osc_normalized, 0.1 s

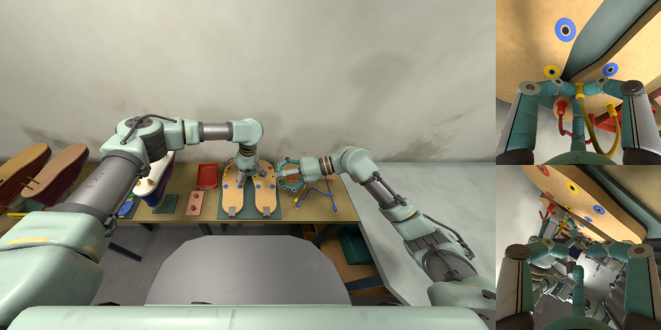R 463 -104 108, 12 86 -49, -99 9 -9, 32, tips 0 -24 132, 20 12 132, -21 12 132. L 521 16 35, 3 10 -99, -93 35 0, 11, tips 0 15 132, 10 -6 132, -12 -7 132. Base. Head 0 49. Camera 104 -2 582, 66 0 -75, 0 -100 0

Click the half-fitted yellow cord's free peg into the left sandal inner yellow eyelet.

[0.000, 0.000, 0.000, 0.000, 0.000, 0.000, 0.60, 0.000, -0.001, -0.006, -0.006, -0.006, -0.005, 0.000, 0.000, 0.000, 0.000, 0.000, 0.000, 0.000, 0.000, 0.000, 0.68, 0.000, 0.030, 0.000, 0.042, -0.022, -0.001, -0.029, -0.015, -0.001, 0.000, 0.000, 0.000, 0.000, 0.000]
